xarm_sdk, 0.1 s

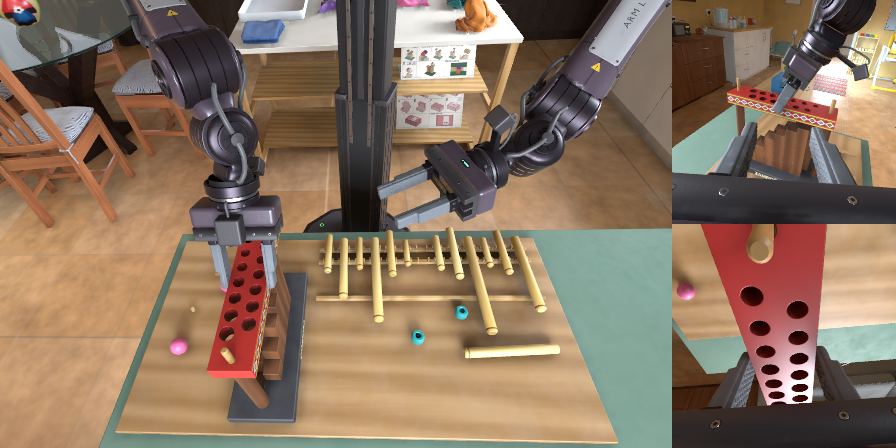R 627 67 221, 38 15 -91, -35 94 1, 56. L 486 241 297, 63 -76 -17, -77 -64 0, 50. Base. Camera 831 310 662, -59 -28 -76, -37 93 -5
right.set_servo_cartesian([627.2, 66.8, 221.5, 179.7, 24.3, -159.9])
right.set_gripper_position(431)
left.set_servo_cartesian([486.2, 241.3, 296.7, 179.5, -80.0, -49.7])
left.set_gripper_position(387)
base.move(0.0, 0.0, 0.0)

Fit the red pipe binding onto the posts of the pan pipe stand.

right.set_servo_cartesian([627.4, 67.0, 220.5, 179.7, 24.4, -159.9])
right.set_gripper_position(547)
left.set_servo_cartesian([486.5, 241.5, 296.6, 179.8, -80.0, -49.9])
base.move(-0.1, -0.1, 0.0)
